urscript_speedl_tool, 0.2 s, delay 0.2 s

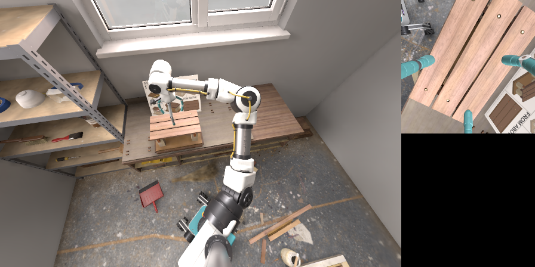R -169 654 503, -1 100 -1, -19 0 98, 118, tips 0 -65 200, 57 33 200, -57 33 200. Base. Head -50 60. Camera 949, 0 87 50, 100 0 0

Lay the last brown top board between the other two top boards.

speedl(in_tool([0.000, 0.001, -0.002, 0.00, 0.00, 0.00]), a=5)
rq_move(82)
set_thumb([0.000, 0.000, 0.000])
set_index([0.000, 0.000, 0.000])
set_middle([0.000, 0.000, 0.000])
set_base([0.000, 0.000, 0.00])
set_head([0.00, 0.00])
